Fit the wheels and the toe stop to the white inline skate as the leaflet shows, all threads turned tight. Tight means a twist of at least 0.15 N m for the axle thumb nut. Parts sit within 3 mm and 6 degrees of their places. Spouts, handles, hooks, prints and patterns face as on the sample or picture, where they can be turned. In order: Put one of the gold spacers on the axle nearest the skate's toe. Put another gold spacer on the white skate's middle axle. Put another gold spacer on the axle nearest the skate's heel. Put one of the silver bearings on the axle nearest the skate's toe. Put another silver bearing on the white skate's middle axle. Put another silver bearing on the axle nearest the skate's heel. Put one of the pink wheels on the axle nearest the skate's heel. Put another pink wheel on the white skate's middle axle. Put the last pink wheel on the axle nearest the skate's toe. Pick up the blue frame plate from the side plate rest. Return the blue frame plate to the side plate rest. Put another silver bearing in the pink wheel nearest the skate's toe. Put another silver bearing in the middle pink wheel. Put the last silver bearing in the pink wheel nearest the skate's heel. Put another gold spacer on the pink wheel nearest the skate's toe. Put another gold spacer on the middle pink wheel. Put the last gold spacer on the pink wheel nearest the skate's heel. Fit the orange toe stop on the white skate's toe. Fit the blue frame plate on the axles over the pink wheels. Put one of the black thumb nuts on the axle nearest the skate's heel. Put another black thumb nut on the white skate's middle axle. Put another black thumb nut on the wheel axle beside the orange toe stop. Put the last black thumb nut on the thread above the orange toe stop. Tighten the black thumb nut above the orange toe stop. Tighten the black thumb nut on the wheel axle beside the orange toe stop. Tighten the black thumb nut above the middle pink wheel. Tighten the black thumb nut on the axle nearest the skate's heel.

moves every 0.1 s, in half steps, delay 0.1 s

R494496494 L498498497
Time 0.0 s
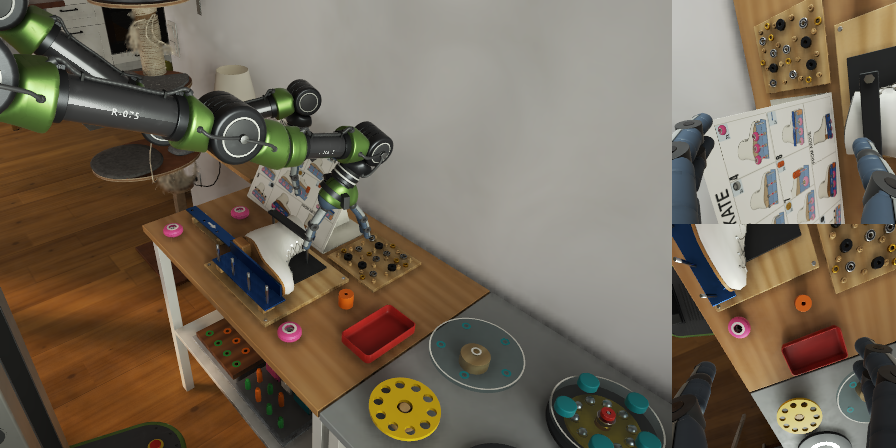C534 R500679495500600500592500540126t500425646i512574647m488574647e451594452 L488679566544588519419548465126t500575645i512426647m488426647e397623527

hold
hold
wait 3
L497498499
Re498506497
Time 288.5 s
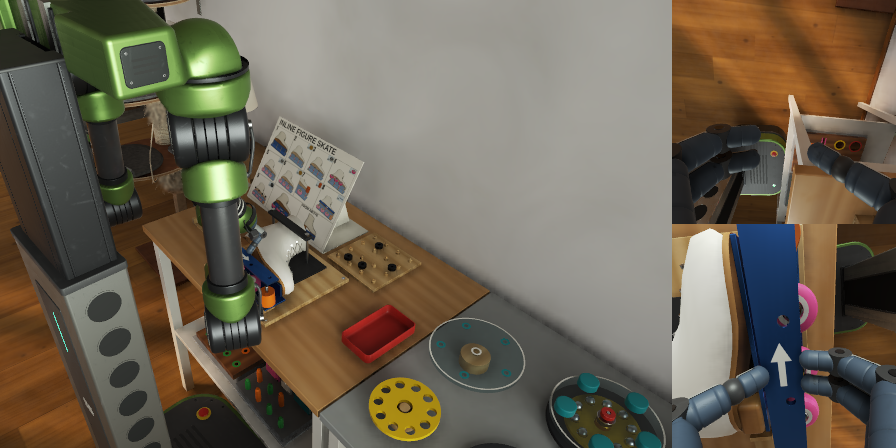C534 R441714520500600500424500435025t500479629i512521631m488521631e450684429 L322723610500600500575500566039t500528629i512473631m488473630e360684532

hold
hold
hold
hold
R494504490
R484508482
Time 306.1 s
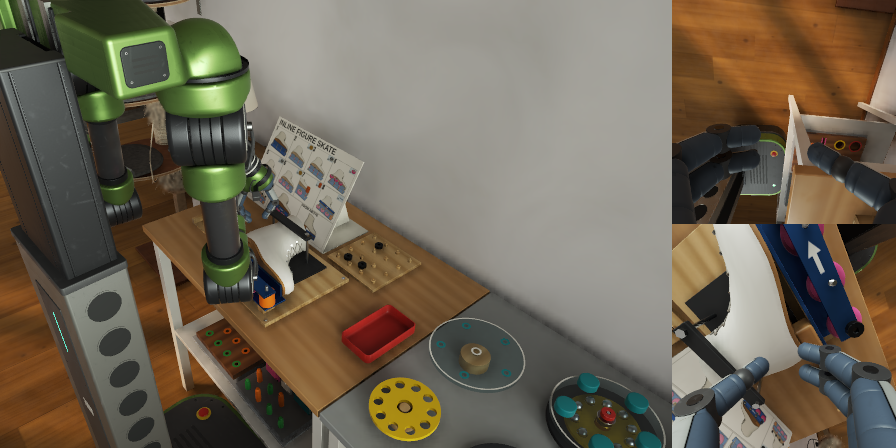C534 R450697543496600507403498478027t500477646i512521646m488521647e443684460 L322724610500600500575500566039t500528629i512473631m488473630e360684532

R662512517490544495500
R663506516492550495500
R665502510495552496500
R666500505498550497500
R666500497499544498500
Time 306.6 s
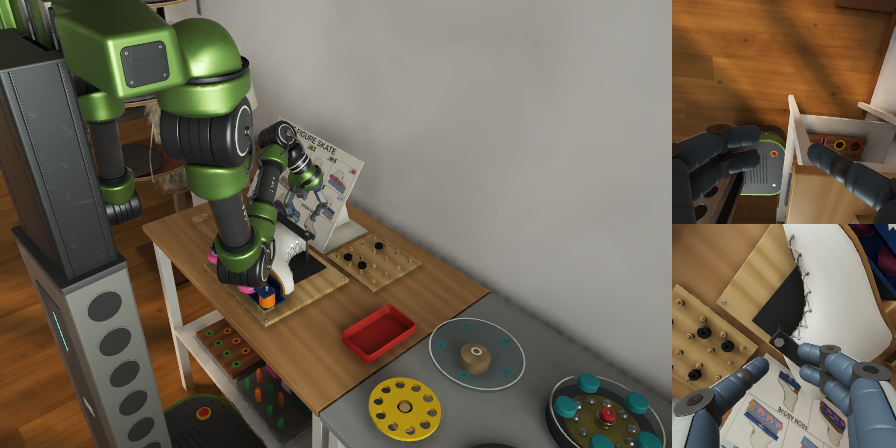C534 R482699547499600500400499508027t500477646i512521646m488522647e450681471 L322724610500600500575500566039t500528629i512473631m488473630e360684532

R664504491501536497500
R656522485501526497500
R641550485501520497500
R608588484
R574618489502508499500
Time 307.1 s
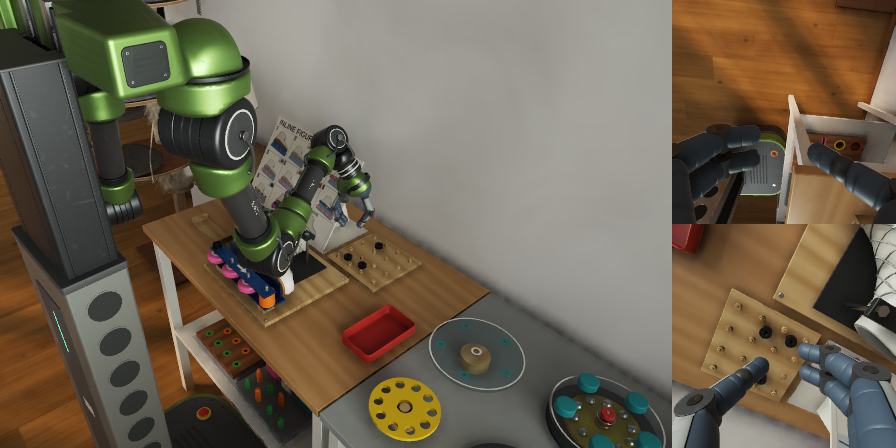C534 R513703546499600500404499529027t500477646i512521646m488522647e461677478 L322724610500600500575500566039t500528629i512473631m488473630e360684532

R538626493
R516618495
R503596498
R499576498
R498548497
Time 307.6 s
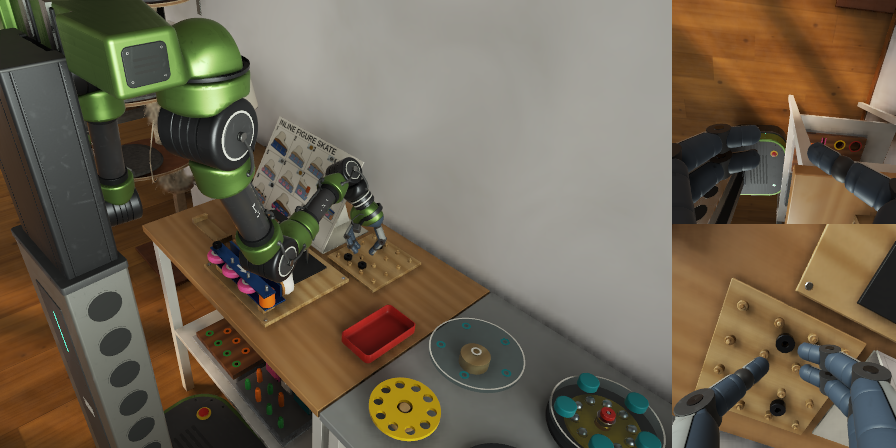C534 R521726545499600500405499532027t500477646i512521646m488522647e463678475 L322724610500600500575500566039t500528629i512473631m488473630e360684532

hold
hold
hold
hold
hold
R502516499500504500500
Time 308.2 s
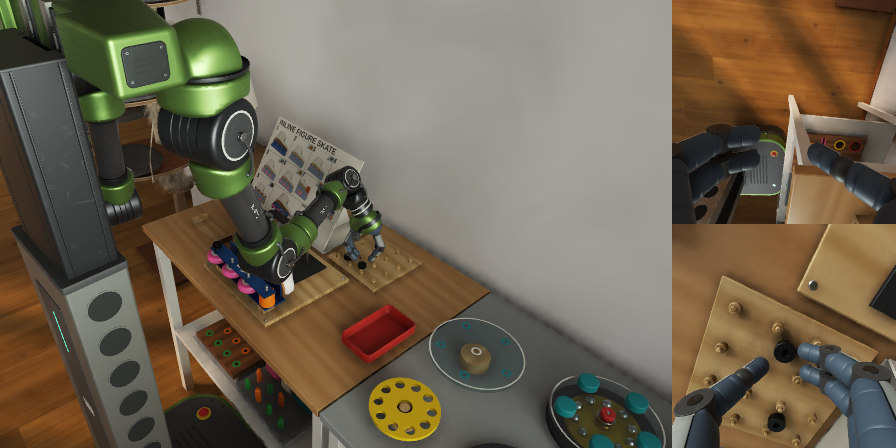C534 R520730545500600500405500532027t500477646i512521646m488522647e462678474 L322724610500600500575500566039t500528629i512473631m488473630e360684532

R502532499500508500500
R502540499
R499538498
R498524497500502500500
hold
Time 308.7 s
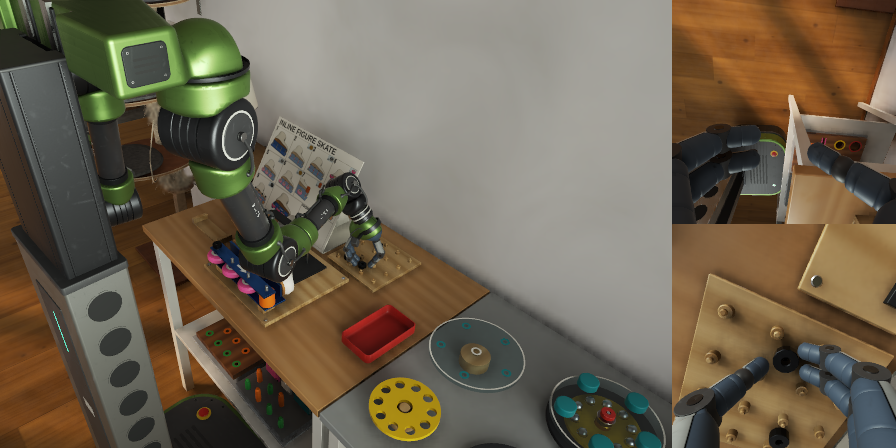C534 R520737545500600500406500535027t500477646i512521646m488522647e463678475 L322724610500600500575500566039t500528629i512473631m488473630e360684532

hold
hold
Rt500504500i500497500m500496500
R501500497t500505500i500496500m500495500
Rt500505500m500495500
Rt500505500i500496501m500495500
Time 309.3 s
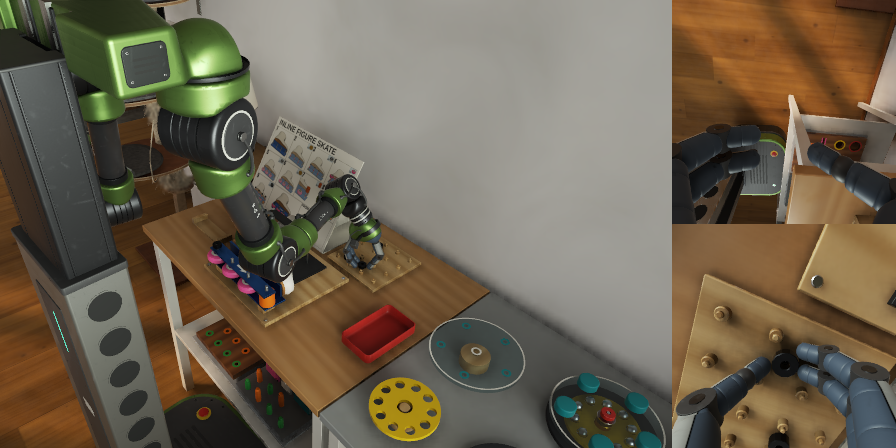C534 R520737545500600500406500535022t500480646i512519646m488519647e463678475 L322724610500600500575500566039t500528629i512473631m488473630e360684532

Rt500501500i500496500m500498500
Rt500504498i500499499m500498499
Rt500509496i500495497m500493497
Rt500515494i500491496m500489496
Rt500515494i500489496m500488495
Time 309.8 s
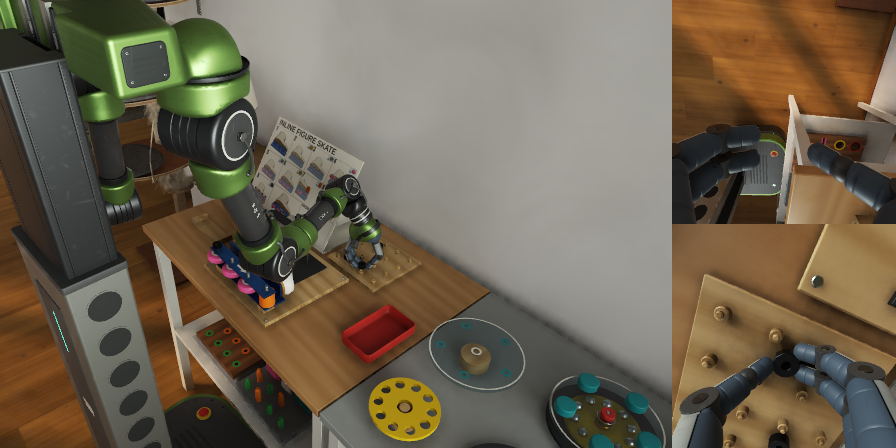C534 R520737545500600500406500535017t500483645i512517646m488517646e463678475 L322724610500600500575500566039t500528629i512473631m488473630e360684532

Rm500488496
Rt500513495
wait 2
R501488497
R501472497
R498444497
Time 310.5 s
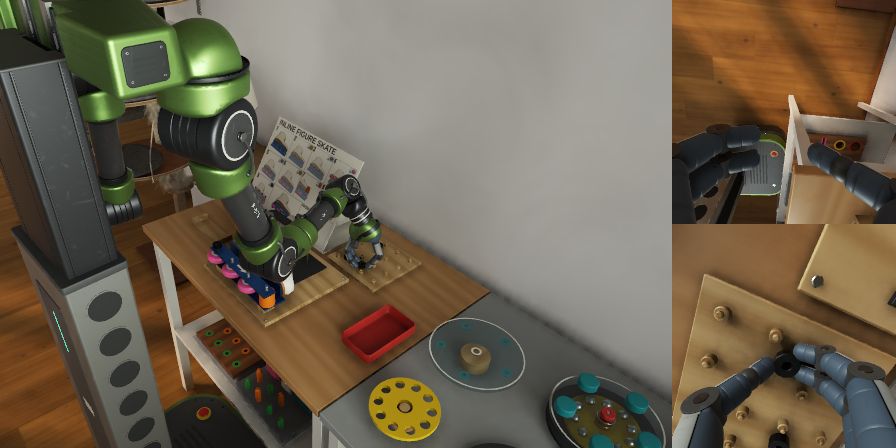C534 R520736545500600500406500535016t500484644i512517646m488517646e463678475 L322724610500600500575500566039t500528629i512473631m488473630e360684532

R494416494500496500500
R479386485500488500500
R459370472500476500500
R425384448500456500500
R396410428500436500500
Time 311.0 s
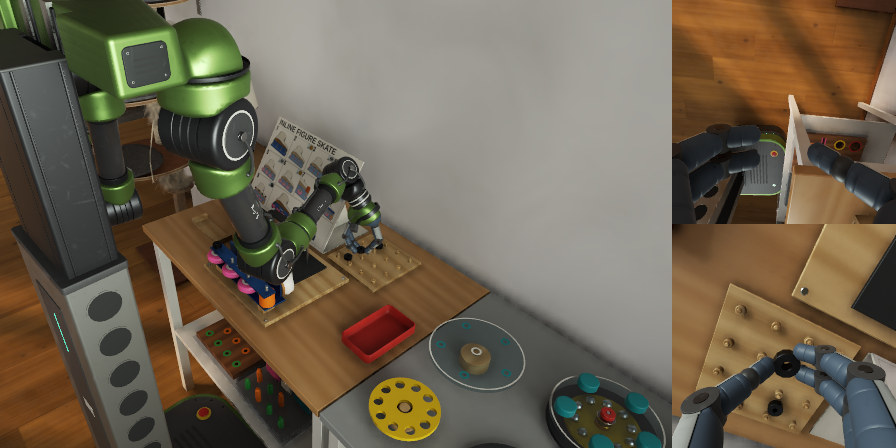C534 R518720543500600500405500530016t500484644i512517646m488517646e461679473 L322724610500600500575500566039t500528629i512473631m488473630e360684532

R371440415498420501500
R359458411500412500500
R349468418500406500500
R343474426500402500500
R338476441498398501500
